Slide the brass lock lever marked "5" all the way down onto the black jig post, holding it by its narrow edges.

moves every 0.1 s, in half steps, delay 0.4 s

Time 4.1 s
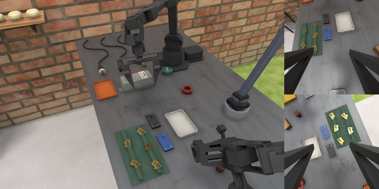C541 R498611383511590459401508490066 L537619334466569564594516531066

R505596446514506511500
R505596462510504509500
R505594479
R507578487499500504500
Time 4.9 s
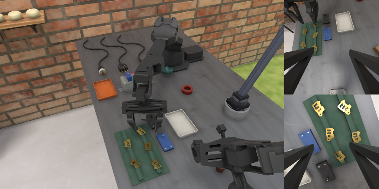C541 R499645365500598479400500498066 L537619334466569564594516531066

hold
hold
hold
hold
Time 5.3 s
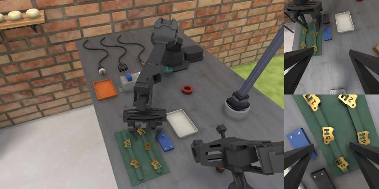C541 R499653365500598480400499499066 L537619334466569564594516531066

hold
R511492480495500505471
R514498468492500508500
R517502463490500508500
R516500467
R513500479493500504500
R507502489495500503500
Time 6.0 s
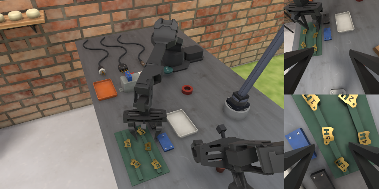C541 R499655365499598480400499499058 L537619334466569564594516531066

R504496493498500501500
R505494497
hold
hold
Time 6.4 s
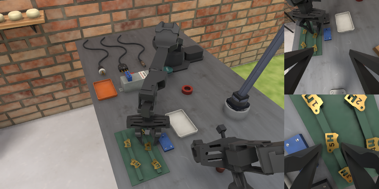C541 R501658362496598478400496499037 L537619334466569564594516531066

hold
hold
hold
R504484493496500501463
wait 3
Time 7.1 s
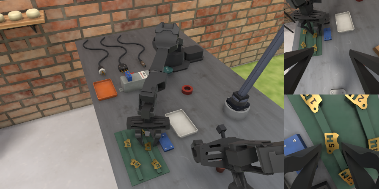C541 R501660362496598479400496499037 L537619334466569564594516531066

hold
R505484495
hold
hold
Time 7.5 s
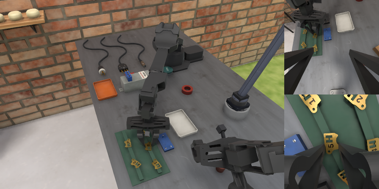C541 R501660362496598478400496499024 L537619334466569564594516531066

R501452502496500501500
R500422516493498503500
R502402544493488503500
R502390568489478504500
R501400589489470504500
R498424604489466502500
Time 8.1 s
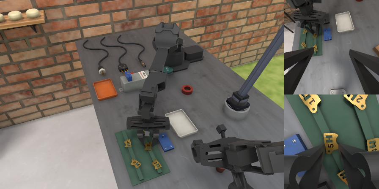C541 R501660362496598479400496499023 L537619334466569564594516531066

R498446611491466502500
R503462608491468502500
R506476596491476502500
R506488579494482501500
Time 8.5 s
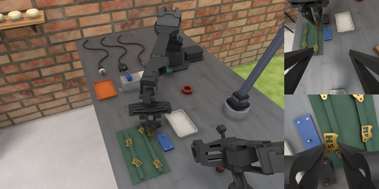C541 R503650374498598478401495486023 L537619334466569564594516531066

R504506554496490501500
R500518533498496500500
R499512514
hold
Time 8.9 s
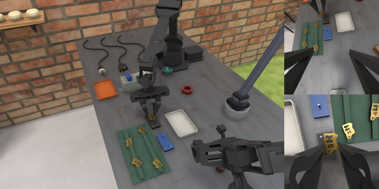C541 R504649391502597478405495468023 L537619334466569564594516531066

hold
R494486499
hold
hold
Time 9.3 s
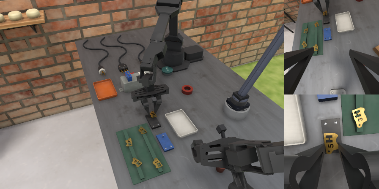C541 R505654397504598479406496465023 L537619334466569564594516531066

hold
hold
R489480487
R486478480493500503500
R485480476
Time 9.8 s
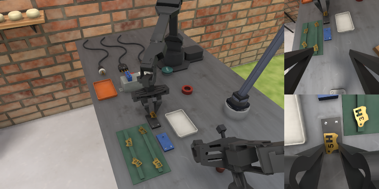C541 R505655397504598479406496465023 L537619334466569564594516531066

R485482476
R486484480
R488484483
hold
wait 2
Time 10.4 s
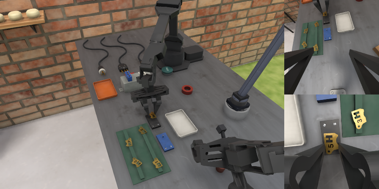C541 R505654396504598479406496465023 L537619334466569564594516531066

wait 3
R488488489
R488494489
R486498489
R486500489
hold
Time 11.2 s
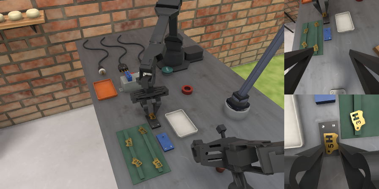C541 R504655395504598479406496465023 L537619334466569564594516531066

hold
hold
hold
hold
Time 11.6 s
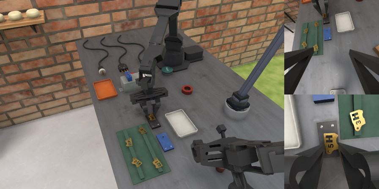C541 R504656395504598478406496465023 L537619334466569564594516531066

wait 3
R491472487491502502500
R491458487489500502500
R496456493485490494500
R502458499482480488500
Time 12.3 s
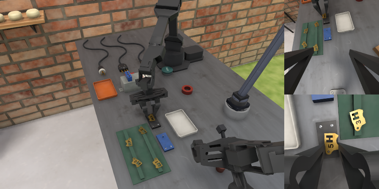C541 R504657395504598478406496465023 L537619334466569564594516531066

R507460504482482488500
R511468505488490491500
R501476496
R490484489492500500500
R484486488494502501500
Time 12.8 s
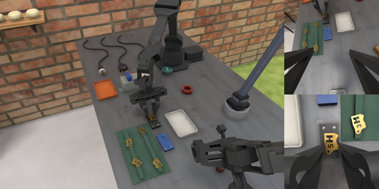C541 R504655395509596475409498458023 L537619334466569564594516531066

R482488488
hold
hold
hold
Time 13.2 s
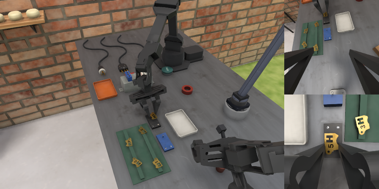C541 R505655395513595473410500456023 L537619334466569564594516531066

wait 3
R488486489
R488490489
R486492489
R484492488
hold
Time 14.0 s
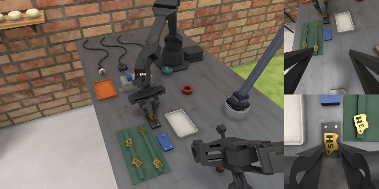C541 R505656395514595474410501456023 L537619334466569564594516531066

R486488489
hold
hold
R488488489
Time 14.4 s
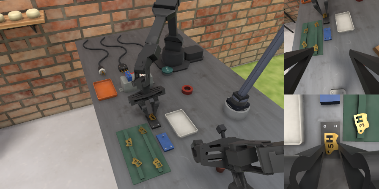C541 R504657395514595474410501456023 L537619334466569564594516531066

hold
hold
hold
hold
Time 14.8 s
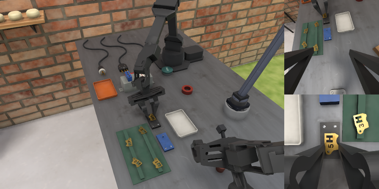C541 R504657395514595473410501456023 L537619334466569564594516531066

hold
R495486486495498503500
R502488484
R502490484
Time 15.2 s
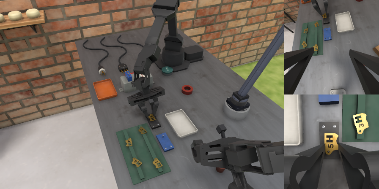C541 R504657395514595473410501456023 L537619334466569564594516531066

hold
R502486484
hold
hold
hold
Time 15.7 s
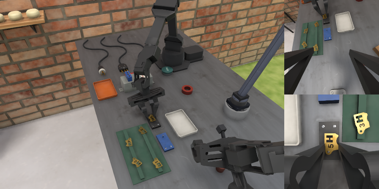C541 R504658395514596474410501456023 L537619334466569564594516531066

hold
hold
R504494491496498501500
R505502495
R505502497498498501500
R505500497
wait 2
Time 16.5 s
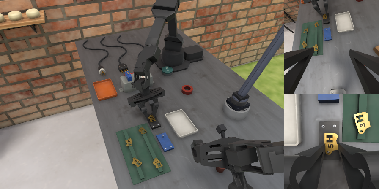C541 R504658395514596474410501456023 L537619334466569564594516531066

hold
hold
hold
R505498497498498500511
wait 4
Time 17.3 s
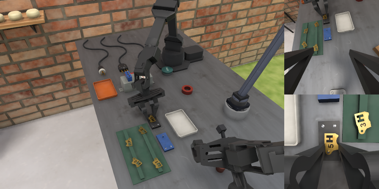C541 R504659395513595473410500456023 L537619334466569564594516531066

hold
R488456491493502504518
R478414489488504505500
R473380494
R470354495
R473360502
R478378505
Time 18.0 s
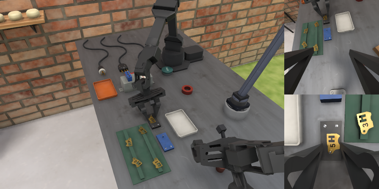C541 R505659395514596474411501455036 L537619334466569564594516531066

R483406502
R486432497
hold
hold
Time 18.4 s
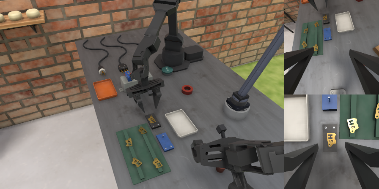C541 R502645396513595473410500456050 L537619334466569564594516531066

hold
hold
hold
hold
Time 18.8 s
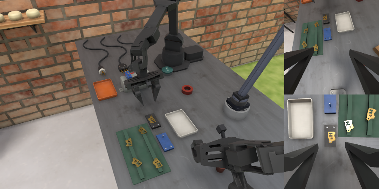C541 R502639398514595473410500456050 L537619334466569564594516531066

hold
hold
hold
hold
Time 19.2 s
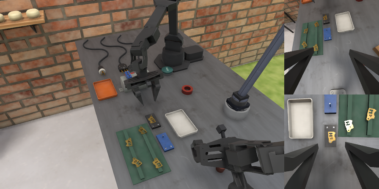C541 R502639398514595473410500456050 L537619334466569564594516531066

hold
hold
hold
hold
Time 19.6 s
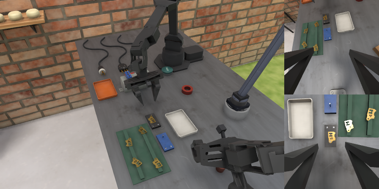C541 R502638398514595473410500456050 L537619334466569564594516531066

done
